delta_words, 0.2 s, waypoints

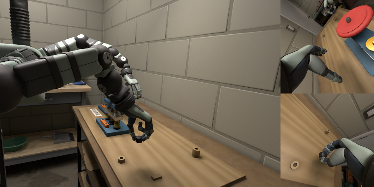R 11 240 510, 0 100 0, 97 0 23, 15, tips 13 25 104, 20 53 105, 6 52 105, -9 36 47. L -41 192 910, 5 100 2, -65 2 76, 81, tips 12 13 102, 17 -89 104, 4 -92 104, -11 -93 101. Base. Camera 353, 1 19 98, 100 -6 0

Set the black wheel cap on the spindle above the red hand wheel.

R right 8 up 19 away 44 tipaway 0 close 15t501514496i499494498m500494497r500499500 L right 4 down 8 away 4 tipaway 0t500499500i500498499m500500500r500500500 B500500500
